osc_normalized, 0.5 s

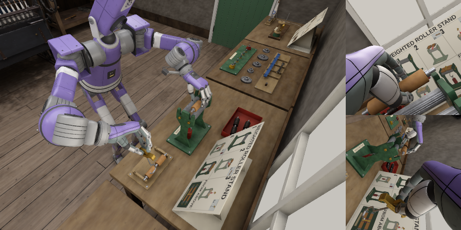R 661 -239 316, 53 22 -82, -18 97 15, 4, tips 15 36 125, 22 54 126, 4 56 125, -12 49 122. L 615 102 263, 37 -6 -93, -93 -11 -36, 19, tips 16 -29 125, 22 -65 125, 4 -61 125, -12 -62 122. Base. Camera 955 -413 835, -47 49 -73, 70 72 3

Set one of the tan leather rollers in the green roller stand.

[0.000, 0.000, 0.000, 0.000, 0.000, 0.000, 1.00, 0.000, 0.000, 0.000, 0.000, 0.000, 0.000, 0.000, 0.000, 0.000, 0.000, 0.000, 0.000, -0.008, -0.002, -0.171, 0.050, 0.019, 0.014, 0.91, 0.000, 0.000, 0.000, 0.000, 0.000, 0.000, 0.000, 0.000, 0.000, 0.000, 0.000, 0.000, 0.000, 0.000, 0.000]
